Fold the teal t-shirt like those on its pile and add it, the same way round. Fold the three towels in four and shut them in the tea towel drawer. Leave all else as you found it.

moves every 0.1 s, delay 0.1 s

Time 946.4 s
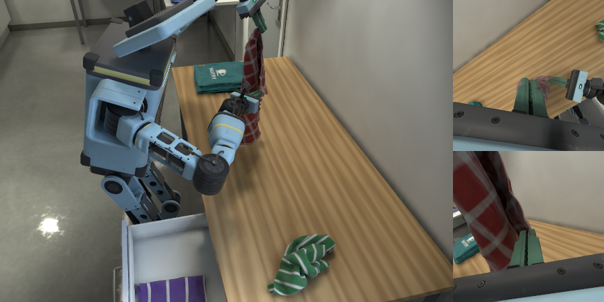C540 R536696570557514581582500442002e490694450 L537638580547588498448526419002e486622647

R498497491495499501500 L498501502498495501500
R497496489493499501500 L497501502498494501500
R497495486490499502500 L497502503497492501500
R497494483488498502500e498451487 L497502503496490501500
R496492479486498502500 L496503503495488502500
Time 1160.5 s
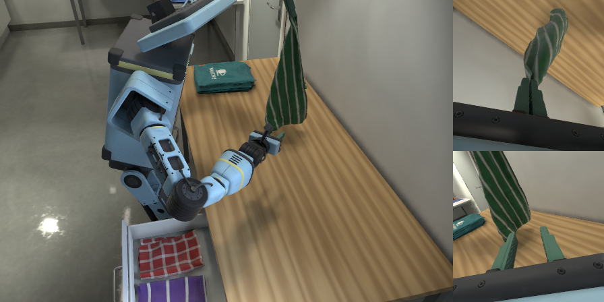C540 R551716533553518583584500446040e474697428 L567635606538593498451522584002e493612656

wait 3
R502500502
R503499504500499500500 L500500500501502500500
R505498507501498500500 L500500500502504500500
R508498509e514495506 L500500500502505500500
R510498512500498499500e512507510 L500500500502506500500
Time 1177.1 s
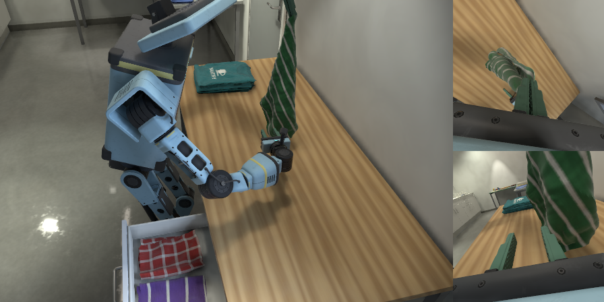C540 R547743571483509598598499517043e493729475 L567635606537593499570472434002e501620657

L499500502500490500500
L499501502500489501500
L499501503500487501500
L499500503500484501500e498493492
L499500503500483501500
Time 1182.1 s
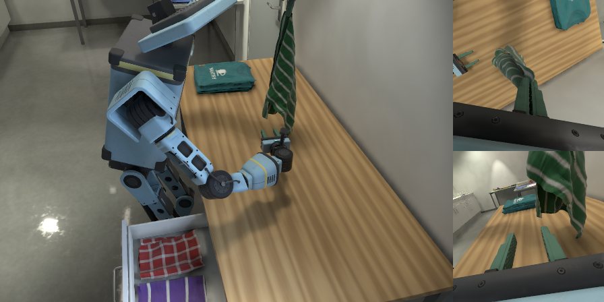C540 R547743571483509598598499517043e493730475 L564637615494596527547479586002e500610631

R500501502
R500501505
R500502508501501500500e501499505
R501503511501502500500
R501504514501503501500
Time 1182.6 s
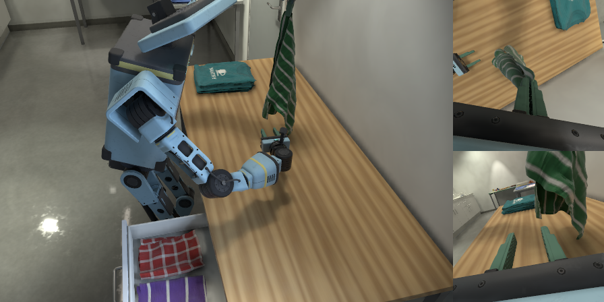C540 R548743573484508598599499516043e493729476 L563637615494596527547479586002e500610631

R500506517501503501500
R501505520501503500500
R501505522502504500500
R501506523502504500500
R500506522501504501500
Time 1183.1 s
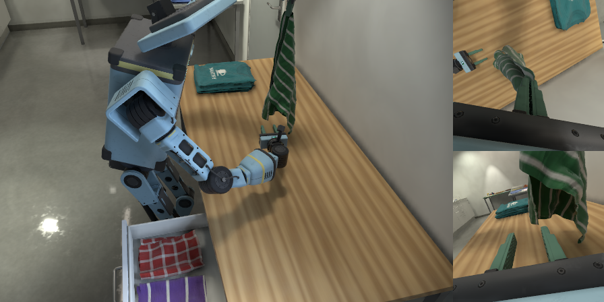C540 R548746583490505599599500510043e492732483 L564637615494596527547479586002e500610631

R500504523501503500500
R500505523501502500500e501501516
R499503521
R499502518500501500500
R499500515
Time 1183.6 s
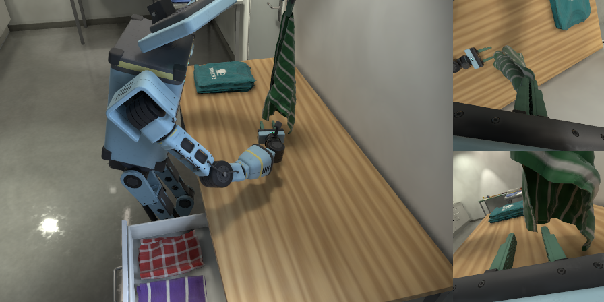C540 R549748595493503600600500507043e493734492 L564637615494596527547479586002e500610631

R499501512
R499500509
R500501506
R500500504
hold
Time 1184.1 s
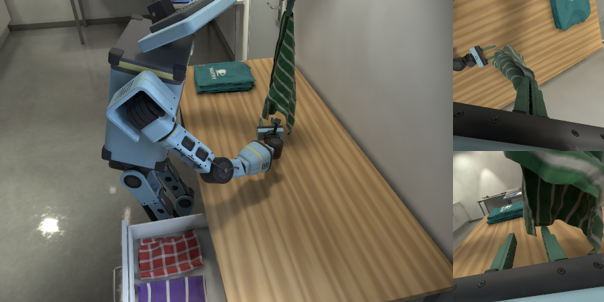C540 R548749601494503600600500506043e493733497 L564637615494596527547479586002e500610631

hold
hold
hold
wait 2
R500501505
R499502510
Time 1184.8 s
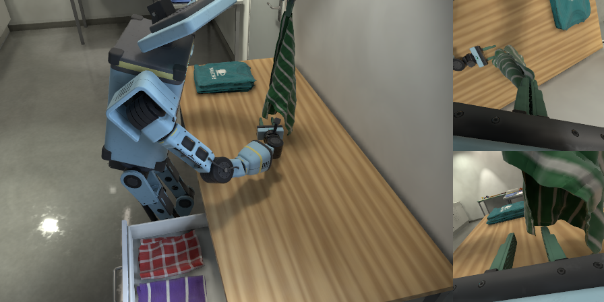C540 R548749601494503600600500506043e493733497 L564637615494596527547479586002e500610631

R499501513
R499501512
R499501512
R500502512
R500502513
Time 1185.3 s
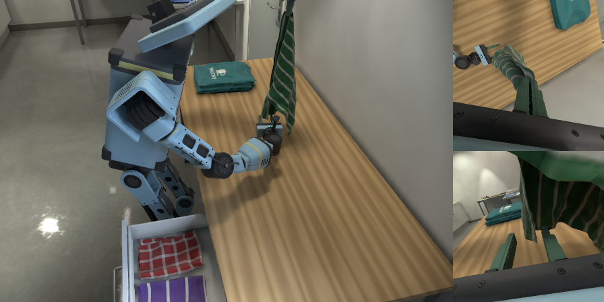C540 R548750607494503600600500506043e494733503 L564637615494596527547479586002e500610631

R499502512
R499501507
R500500502
hold
R500500500500500500460
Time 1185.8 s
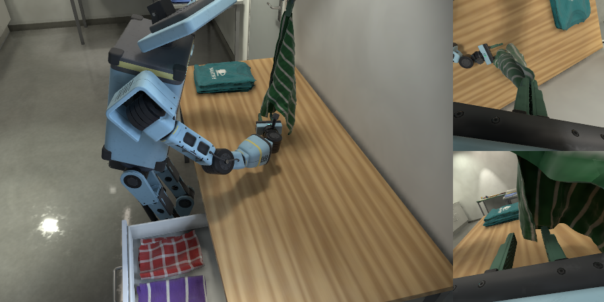C540 R548750611494503600600500506043e494732508 L563637615494596527547479586002e500610631

R500500500500500500460
R500500500500500500460
R500500500500500500472
hold
hold
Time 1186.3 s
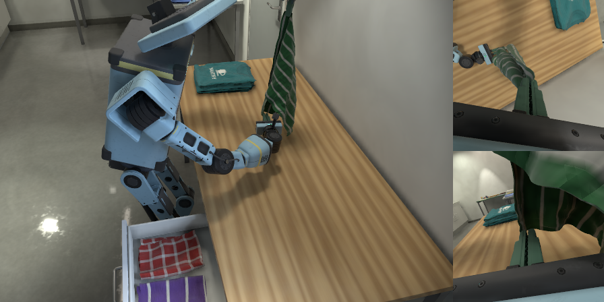C540 R548750611494503600600500506002e494732508 L564637615494596527547479586002e500610631

hold
hold
hold
hold
hold
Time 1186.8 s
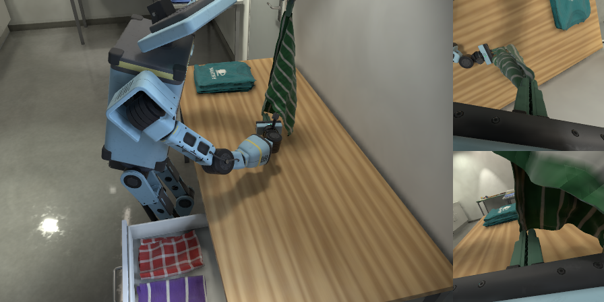C540 R548750611494503600600500506002e494732508 L564637615494596527547479586002e500610631

hold
hold
hold
hold
hold
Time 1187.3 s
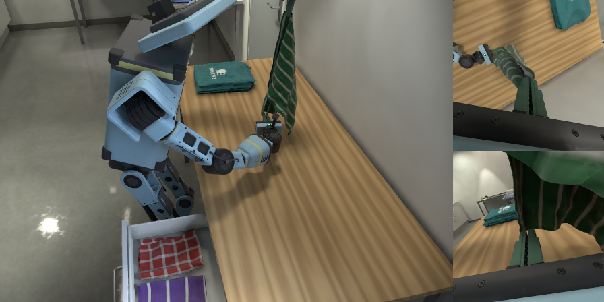C540 R548750611494503600600500506002e494732508 L564637615494596527547479586002e500610631

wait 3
R500500500500500500540
R500500500500500500540
R500500500500500500540
R499500500500500500529
hold
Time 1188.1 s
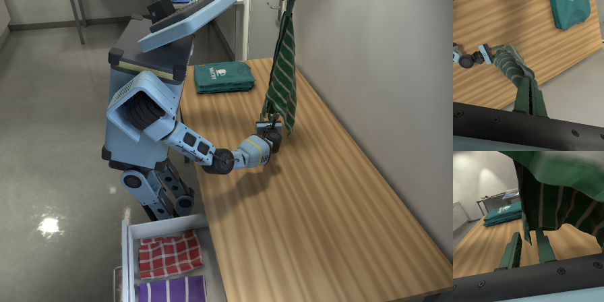C540 R548750611494503600600500506032e494732508 L564637615494596527547479586002e500610631

R500500500
hold
hold
hold
hold
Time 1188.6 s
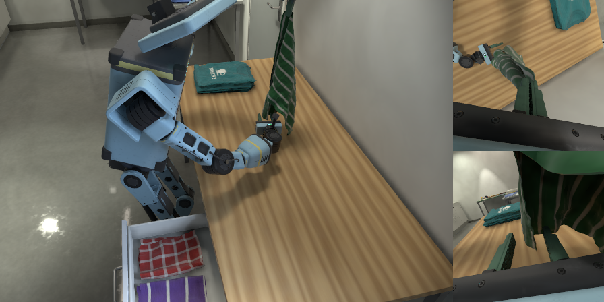C540 R548750611494503600600500506047e494732508 L564637615494596527547479586002e500610631

hold
hold
hold
hold
hold
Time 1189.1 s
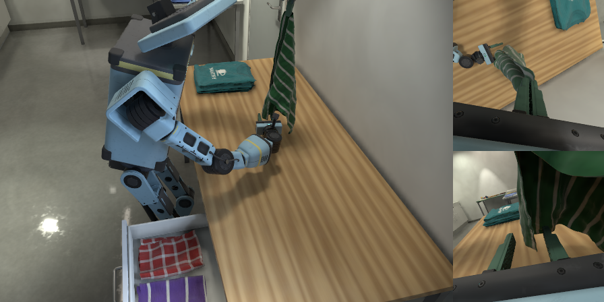C540 R548750611494503600600500506047e494732508 L564637615494596527547479586002e500610631

hold
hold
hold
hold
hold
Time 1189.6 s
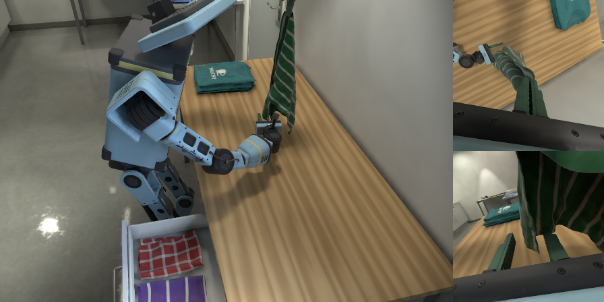C540 R548750611494503600600500506047e494732508 L564637615494596527547479586002e500610631

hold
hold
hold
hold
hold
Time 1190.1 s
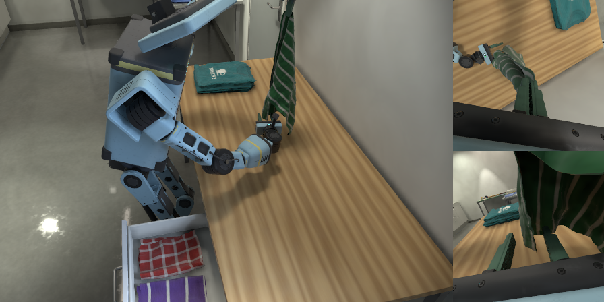C540 R548750611494503600600500506047e494732508 L564637615494596527547479586002e500610631

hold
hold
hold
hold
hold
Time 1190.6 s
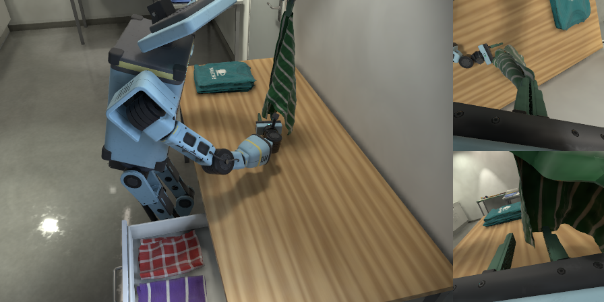C540 R548750611494503600600500506047e494732508 L564637615494596527547479586002e500610631

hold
R499500500500498500494
R498500499500496500488
R498500499500496500500
R498500499500496500494
R497500500500496500500
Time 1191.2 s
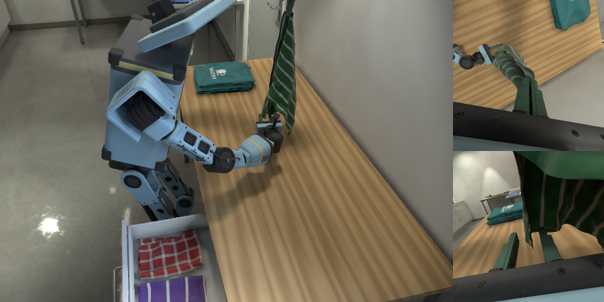C540 R548750611490503599600500510035e495731509 L563637615494596527547479586002e500610631

R497500500500496500495
R497500500500496501500
R498500499500497501500
R499500499500498500500
hold
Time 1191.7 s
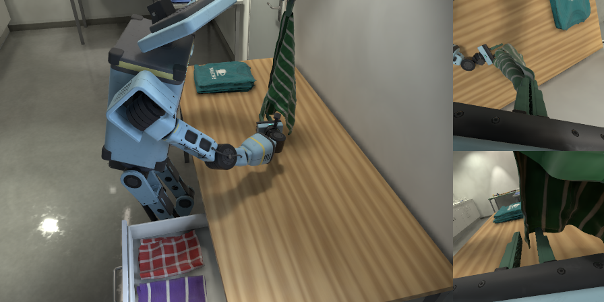C540 R546750611483503598599501517024e497729511 L564637615494596527547479586002e500610631

hold
R500500500499500500495
hold
R500500500500500500500
hold
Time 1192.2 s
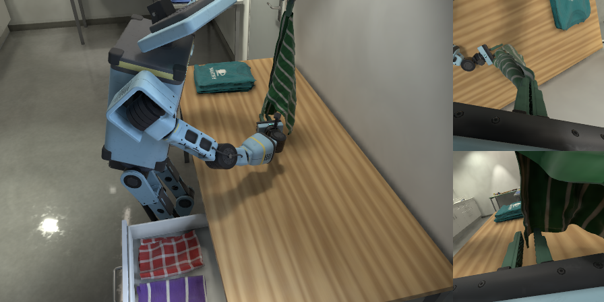C540 R546750611482504598598501518019e497728511 L564637615494596527547479586002e500610631

hold
R500500500500500500495
hold
R500500500500500500496
hold
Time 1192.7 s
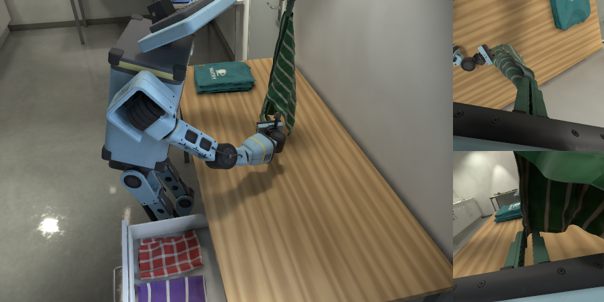C540 R546750611482504598598501518014e497728511 L564637615494596527547479586002e500610631

R500500500500500500491
hold
hold
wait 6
R501499498 L500501500499499499500
R502497495499501500500e503498490 L501501501498497499500
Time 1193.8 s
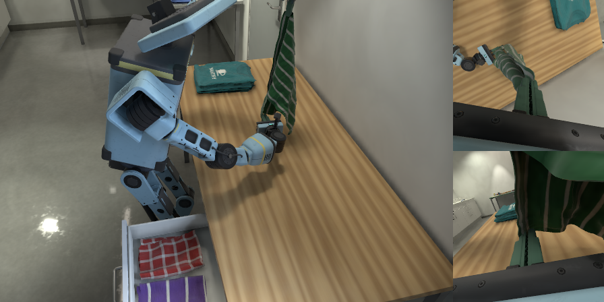C540 R546750611482504598598501518002e497728511 L564637615494596527547479586002e500610631

R503495491497501499500e504498484 L501501502497496498500
R504494488497501499500e504499482 L501502502496494497500e499501512
R504493485496501499500e504500479 L502503503495493496500
R506490482495501499500 L503503505494491495500
R507488478495501499500 L503503505493490494500
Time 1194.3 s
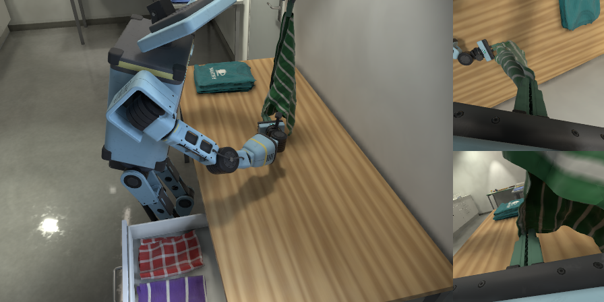C540 R547747606484509598599500516002e498728503 L564638616496598521538482591002e500610635

R508487476494502499500 L503504505492489493500e496503524
R508487475494502499500 L504504505491488493500e495504525
R508486475494502499500 L504504506491488493500e494503524
R508486475494502499500 L504502506491488493500e494503523
R506487475493502499500 L504504506491488494500e495507524
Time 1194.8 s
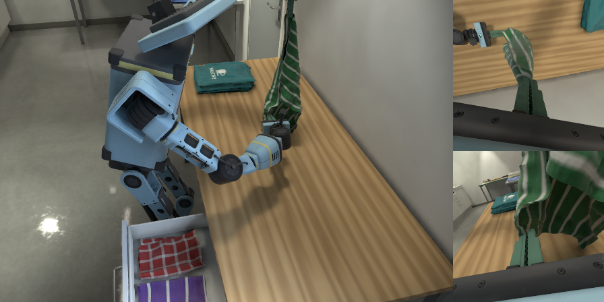C540 R551740593487520597599500513002e501724487 L566640619505600506517493598002e497611647

R506486475494502498500 L503504505492488495500e493508523
R505486476494501498500 L501504504492488495500e494507522
R503486476493501499500 L499505503491488497500e496510522
R501484476492502499500 L497505503490488499500
R498484476492503498500 L496506502490488501500
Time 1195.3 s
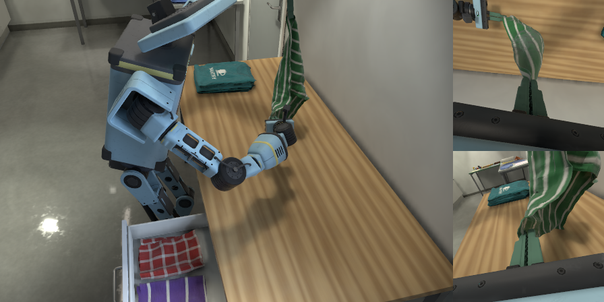C540 R553733580491532594600500510002e503716473 L567642622514599492494509599002e495615659

R497483476492502498500e502477473 L494505500490488502500
R496483476492502498500e502475475 L494505500489488503500
R496484479493502498500 L494505500490489503500e495509516
R497491487495501499500 L496504500494493502500e498508511
hold
